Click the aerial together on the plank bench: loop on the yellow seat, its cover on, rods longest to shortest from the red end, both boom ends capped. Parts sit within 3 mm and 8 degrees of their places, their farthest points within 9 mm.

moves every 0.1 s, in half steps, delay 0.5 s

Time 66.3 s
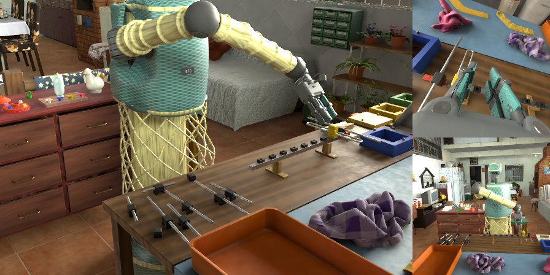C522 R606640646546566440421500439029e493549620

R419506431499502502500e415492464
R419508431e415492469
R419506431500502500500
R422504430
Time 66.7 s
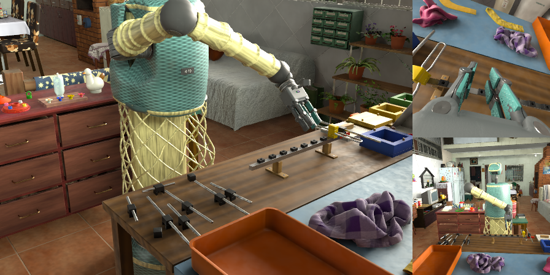C522 R586640629546566440420501440029e470545607

R420506429500502500500
R421508432
R421508432497502501500
R421508432
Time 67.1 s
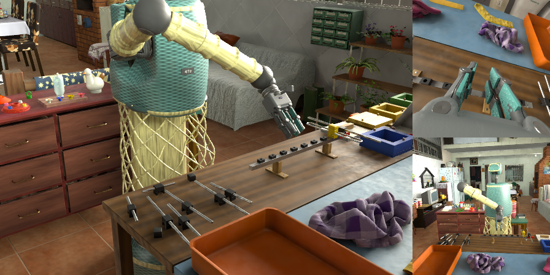C522 R568642613545566439419500441029e450543599

R419506431500502500500
R419506431500502500500
R419506431500502500500
R421506432
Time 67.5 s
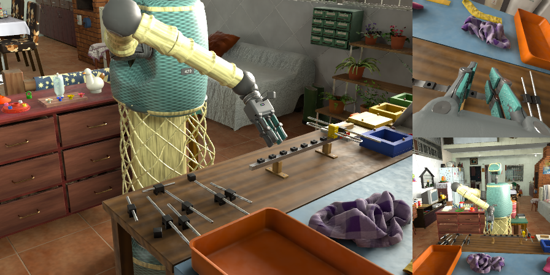C522 R550643598545565438419500441029e429544594

R421506432500502500500
R419508431
R419508431
R421508432498502499500
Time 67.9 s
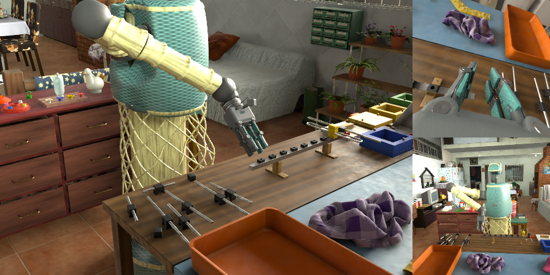C522 R532645582544565438418500442029e407546593

R420510434
R420512434
R419512431499502502500
R421512432
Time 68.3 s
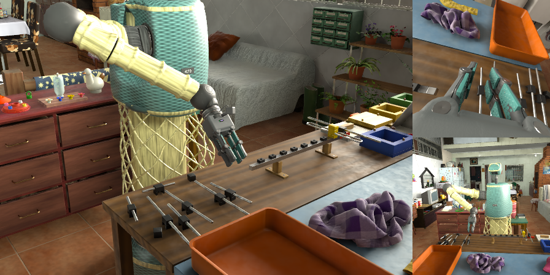C522 R517646569544565438418500443029e391547594

R423512433500502500500e437510523
R422512435e444508523
R425512436
R431514443
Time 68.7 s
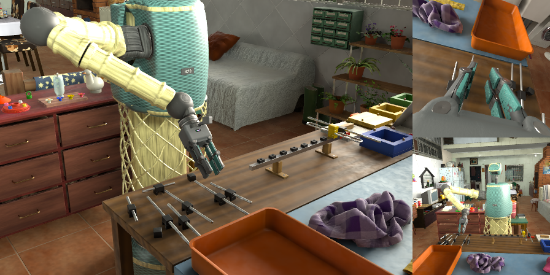C522 R496649552543564437417500444029e368552599

R442518452498502499500
R455518463
R469520475
R482518486
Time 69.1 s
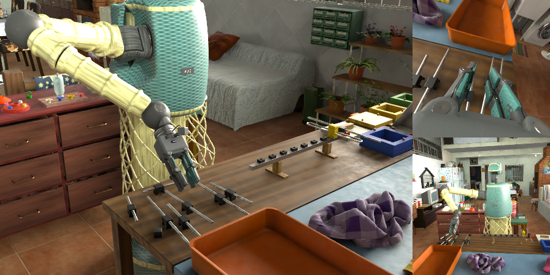C522 R479652537543564436417500444029e355554604

R492516494
R499510497
R502504501
hold
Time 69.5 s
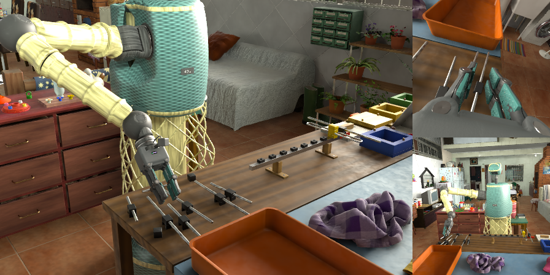C522 R469656528543564436417501445029e350557606

R501500503
hold
hold
hold
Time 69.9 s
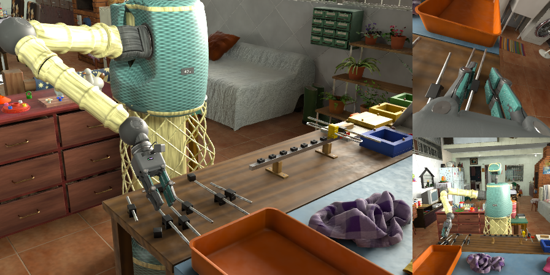C522 R468659527543564436416500445029e349559606

hold
R500500504500502500491
R499502508
R495506515499506502500
R493512521499508502500
R496518520500506500500
R498520514500504500500
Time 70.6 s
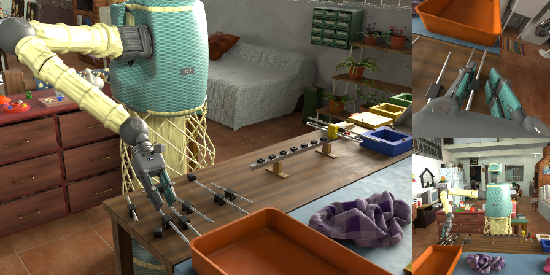C522 R468659527542564435416500445029e349560606

R499524508
R500526504
R500524500
R500522500
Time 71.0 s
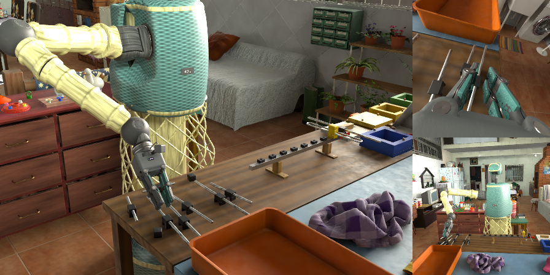C522 R466662531539564434414500449020e348562606

R502512501
R502506501
hold
hold
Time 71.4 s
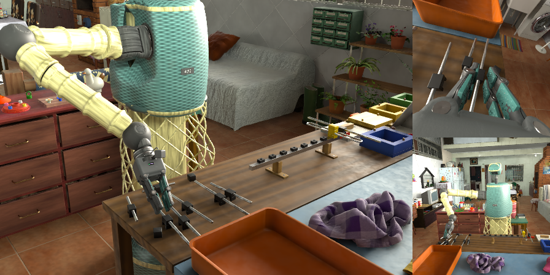C522 R466666532538564433413500450020e349565605

hold
R501500503500500500480
hold
hold
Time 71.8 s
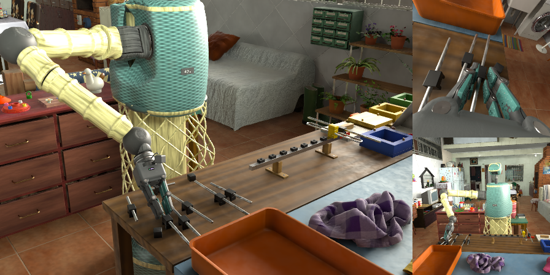C522 R466670532538564433413500450020e350567604

R500498500
hold
hold
hold
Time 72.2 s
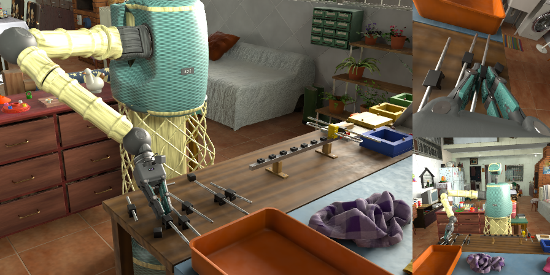C522 R466670532538564433413500450007e350567604

R500498500
R496498498
hold
R496500498
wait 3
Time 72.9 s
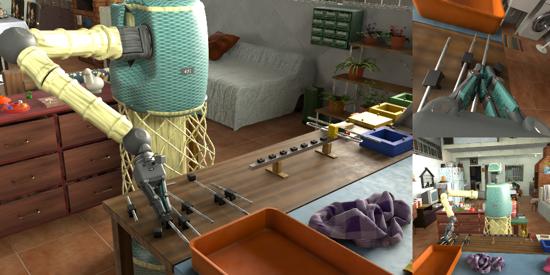C522 R466670532538564433413500450006e349567605

R501498503500500500524
hold
R500498500
hold
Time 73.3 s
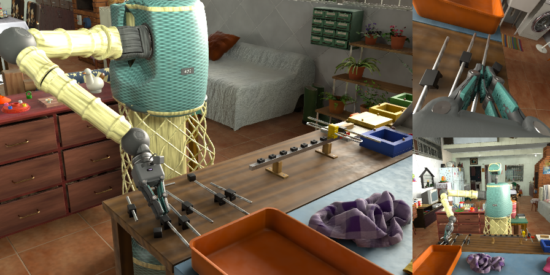C522 R465670531538564433413500450006e349567605

hold
hold
hold
R503498497
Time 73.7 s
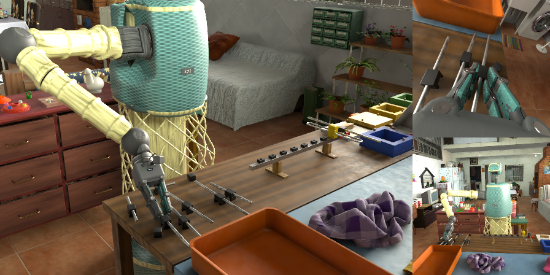C522 R465670531538564433413500450031e349567605

R506498492
R510498487
R512496483
R511496481
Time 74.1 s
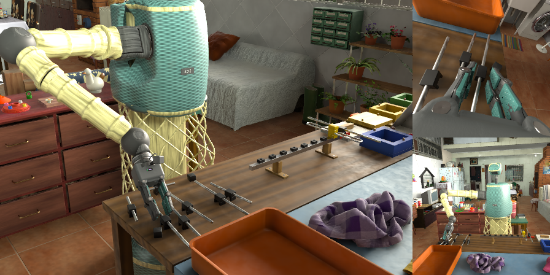C522 R465670531538564433413500450031e349567605

R510496483
R510498487
R507498490
R504498495
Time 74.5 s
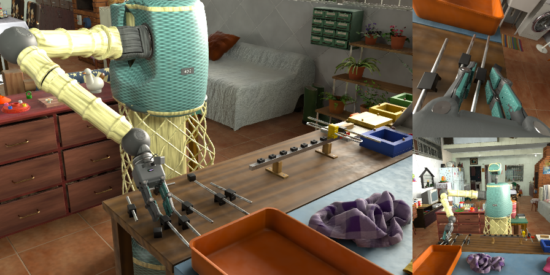C522 R467670529538564433413500450031e351566604

hold
hold
hold
R500498500500500500479
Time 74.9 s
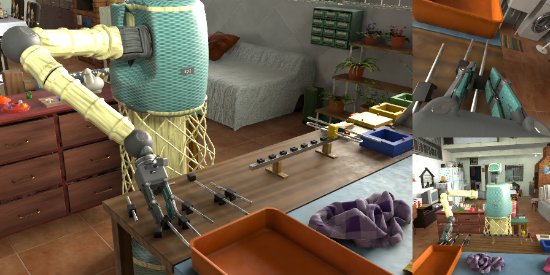C522 R469669525538564433413500450031e354565602

hold
hold
hold
hold
hold
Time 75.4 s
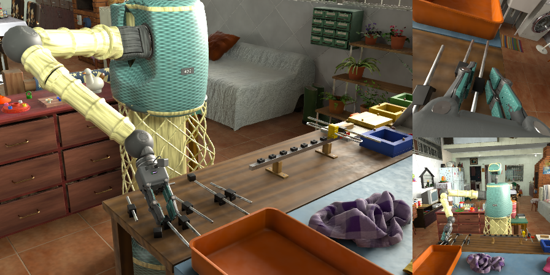C522 R469669525538564433413500450031e354565602

hold
R502496501
R502490501
R501484503
R504476506
R509468509
R519462515
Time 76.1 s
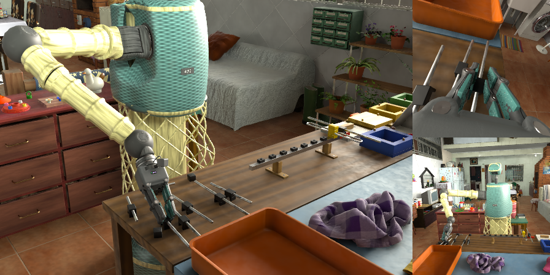C522 R469669524538564433413500450021e354565602

R531462525
R545464537
R557466549500498500500
R568472559
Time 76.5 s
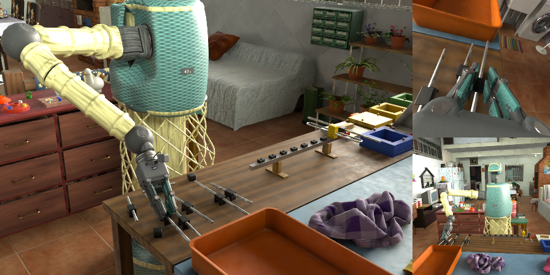C522 R469665525538564433413500450021e354563603

R573474563500498500500
R578474565
R577474567500498500500
R579476568500496500500
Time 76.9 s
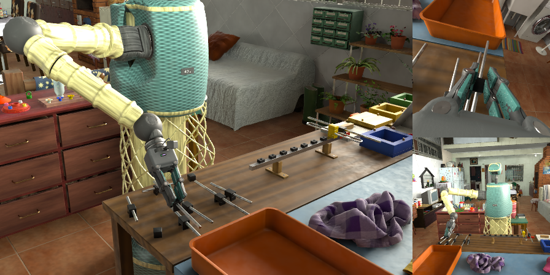C522 R477657532539564433413500450021e356558603

R579478568
R579482568500498500500e573474484
R579482568500498500500
R578484570500498500500
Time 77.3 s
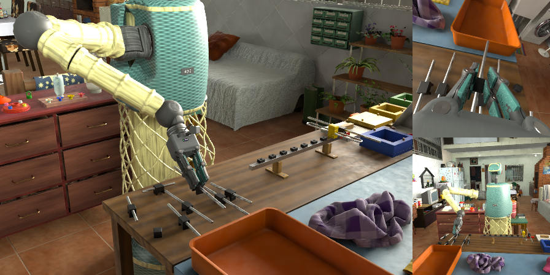C522 R493651546539564434414500449021e366554599

R578486570500496500500
R579490568
R581490569
R581488569500498500500
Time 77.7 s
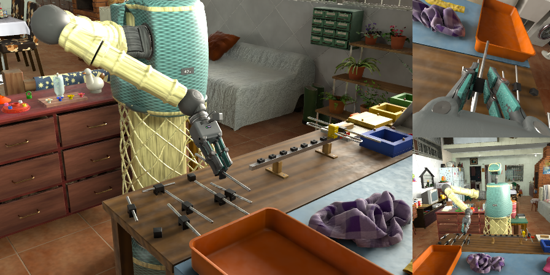C522 R512646563541564435415500447021e385548595

R579488568500496500500
R578490570501496498500
R578490570
R579488568500498500500
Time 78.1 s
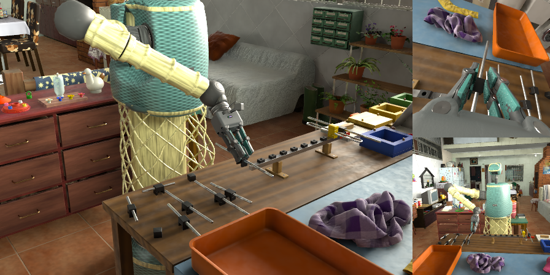C522 R530644578542564435416500446021e405545593

R579488568500496500500
R578492570
R579494568
R579496568500498500500
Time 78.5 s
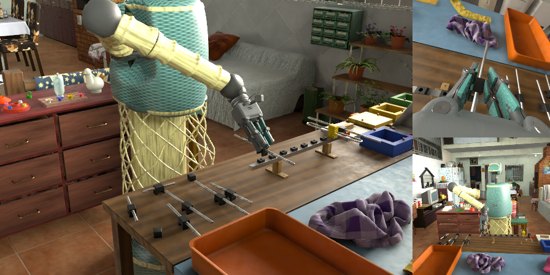C522 R547641593543564437417500444021e425544594

R580496571500496500500
R578498570e592500534
R577502569498498499500
R578504570498496499500
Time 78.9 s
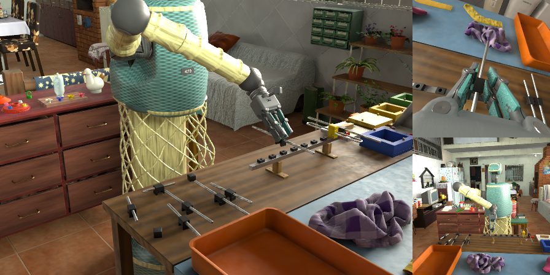C522 R565640608544564437418500443021e446543598

R579504568
R576506566501498498500
R571508562501496498500
R560510553
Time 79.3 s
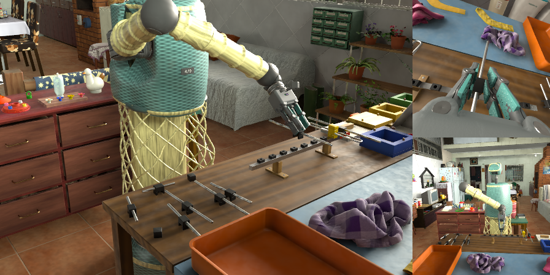C522 R580639622545564438419500441021e461543603

R547514543500498500500
R533518530
R521518518
R509514509
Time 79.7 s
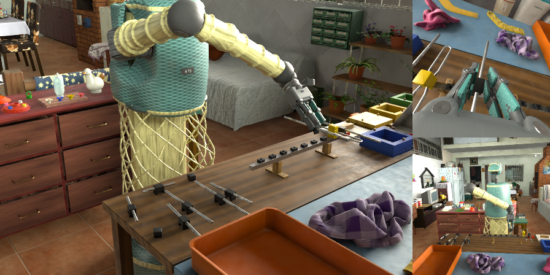C522 R599641639547564439420500440021e484548614

R503512503
hold
R499504502
hold
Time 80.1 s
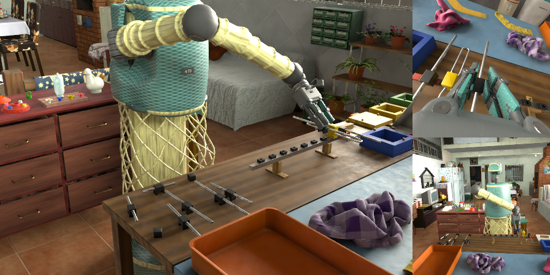C522 R607644645547564439421500439021e492551618

R500500500
hold
hold
hold
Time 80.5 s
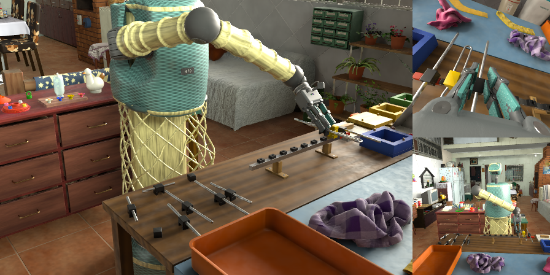C522 R608647646547564439421500439021e494553619

hold
hold
R498500499
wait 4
R499504502
R499510502
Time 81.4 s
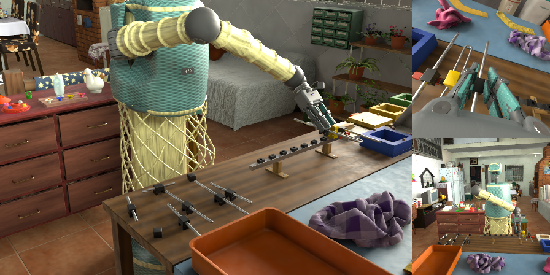C522 R607647646547564439421500439021e493553619

R500514500
R500516500
R500516500
R500514500
R499514502
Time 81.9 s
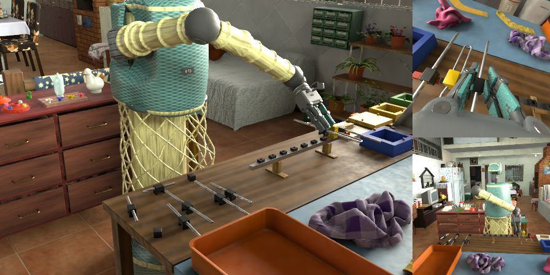C522 R607647646547564439421500439021e494554619

R500514500
R498512499
R497512501
hold
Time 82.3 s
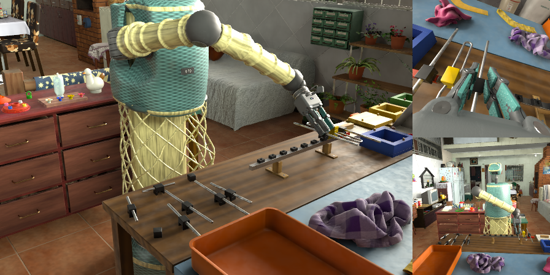C522 R607651646547564439421500439021e495556619

hold
R497508501
R497504501
R497500501
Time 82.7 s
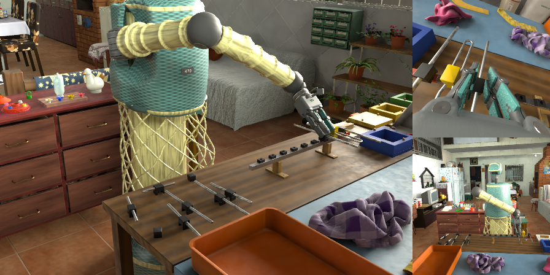C522 R608652646547563439421500439021e495557619

R499496502
hold
hold
R500498500500500500500
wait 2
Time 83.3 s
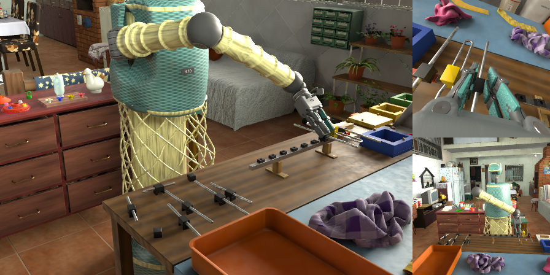C522 R608652646547563439421500439021e495557619

hold
R500500500
hold
hold
hold
R500500500500500500510
R499498502
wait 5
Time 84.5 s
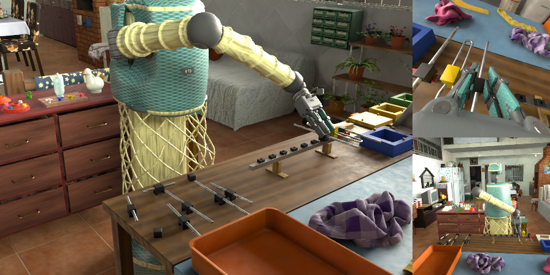C522 R608652646547563439421500439025e495557619

R498500499
R497498501
R497492501
R495484502
R491478500
R485474495
R472474483502500501500
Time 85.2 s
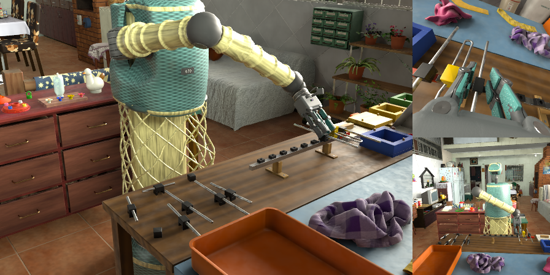C522 R607652646547563439421500439031e495557619

R459476469
R445484456
R435490445
R428494435
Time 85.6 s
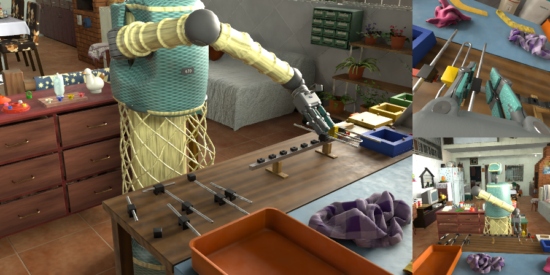C522 R605648646547563439421500439031e492554618

R423498431
R420502429
R420504429
R422504430e413486470
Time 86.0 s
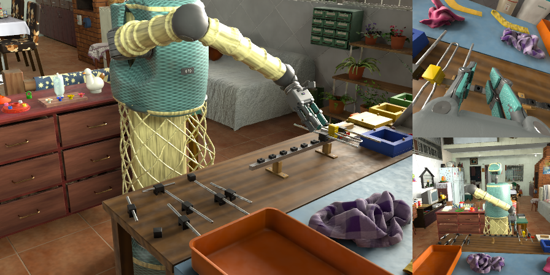C522 R594644637547564439421500439031e480549610

R420506429e409488473
R420506429501500503500e405496473
R420508429e406502476
R420510429e406502480
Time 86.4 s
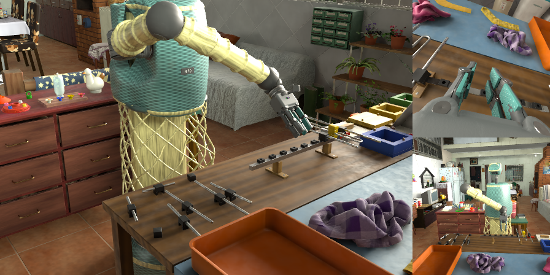C522 R576644621548564440421501439031e460547601

R422508430
R422508430
R420508429500502500500
R420510429
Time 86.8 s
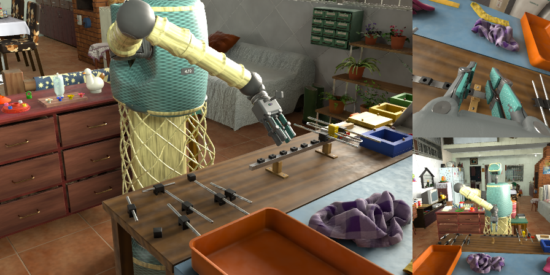C522 R561645607547565440421500439031e444546596

R422512430
R422514430
R422514430
R424516434
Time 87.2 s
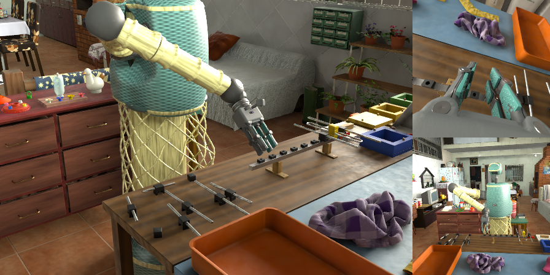C522 R541647589547565440421500439031e416547592

R431518439501500503500
R440520447
R452520459
R467522472500502500500
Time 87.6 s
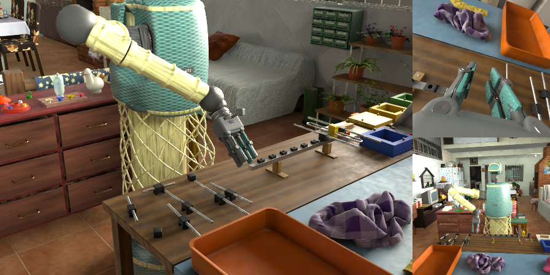C522 R523650574547565440421501439031e395550592

R481522483
R491516491
R497510497
R500506500
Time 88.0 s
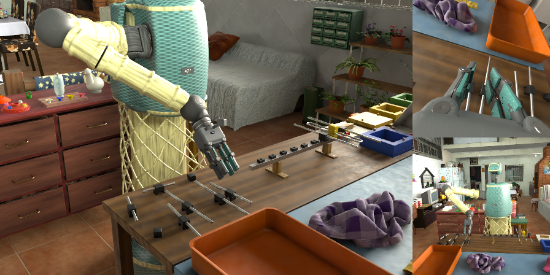C522 R510655562546565440421500439031e382553594

R501504503
hold
hold
hold
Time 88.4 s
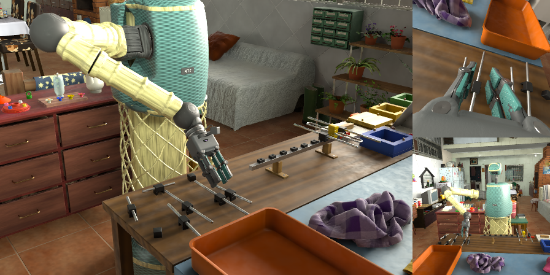C522 R507659559546565440420500440031e379555594

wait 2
R503500499502500501500
R503502497505500504500
R506508496509500509500
R509512495513500510500
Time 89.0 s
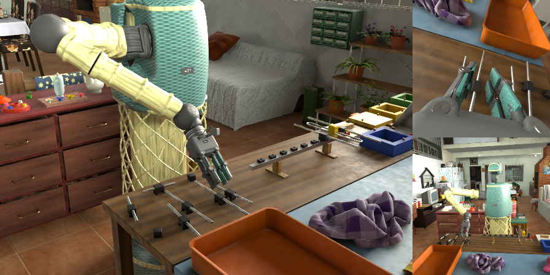C522 R507659559546565440420500440031e380556594

R507516494511500509500
R503520497506500505500
R501524498504500502500
R500526500
R502524501
